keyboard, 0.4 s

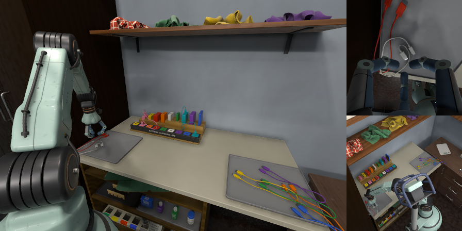R -457 469 794, 0 100 1, 79 1 -61, 24, tips 0 -20 133, 17 10 133, -17 10 133. Base. Camera 551, 0 40 92, 100 0 0

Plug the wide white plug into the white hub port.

> a10 f9 s3 k1 q1 x1
